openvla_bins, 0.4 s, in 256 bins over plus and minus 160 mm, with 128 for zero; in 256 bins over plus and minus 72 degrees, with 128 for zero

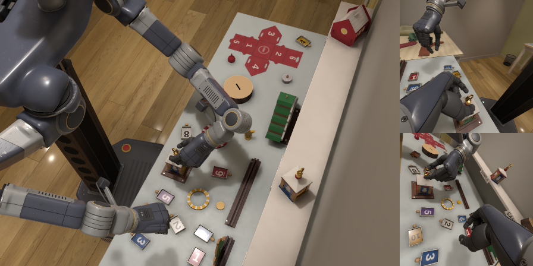R -121 249 1089, 4 51 86, 93 -34 15, 8, tips 15 30 124, 16 62 125, 6 44 74, -10 40 66, -21 39 60. L -74 59 1241, -54 9 84, 52 -74 42, 18, tips 15 -24 125, 15 -70 126, 6 -44 74, -10 -40 66, -22 -39 59. Base. Camera 1208, -4 -51 -86

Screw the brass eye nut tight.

128 128 128 128 128 128 20 128 128 128 128 128 128 128 128 128 128 128 128 128 128 128 128 127 130 126 100 79 47 128 128 128 128 128 128 128 128 128 128 128 128 128 128 128 128 128 128
